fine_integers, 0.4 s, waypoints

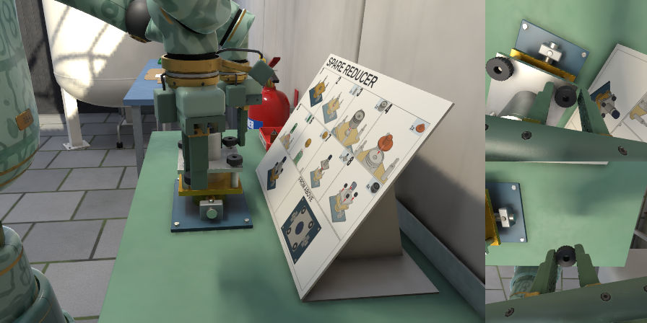R 422 -191 1012, 0 0 -100, 24 -97 0, 25. L 491 55 972, 0 0 -100, 98 20 0, 35. Base. Camera 420 -661 1225, 12 92 -38, 99 -13 2
42166,-19117,101250,31167,3746,-1,2510,49064,5507,97171,-19846,-24341,36,3520,0,0,0

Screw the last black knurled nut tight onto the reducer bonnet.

42157,-19140,101264,31168,3744,4,0,49153,5426,97263,-14370,-27914,15,3520,20,19,-3
